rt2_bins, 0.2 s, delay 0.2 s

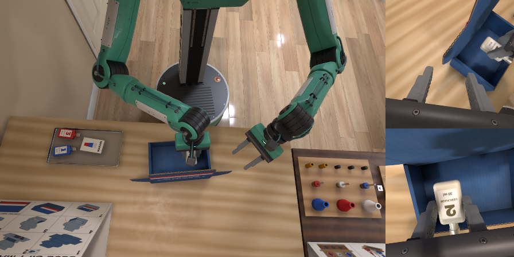R 643 -141 991, 21 -1 -98, -3 -100 0, 39. L 696 15 1076, 30 -57 -76, -88 -47 1, 50. Base. Camera 821 -217 1791, -32 11 -94, 13 99 7

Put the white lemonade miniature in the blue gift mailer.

0 131 129 103 128 128 128 183 128 128 128 128 128 128 138 128 128 128
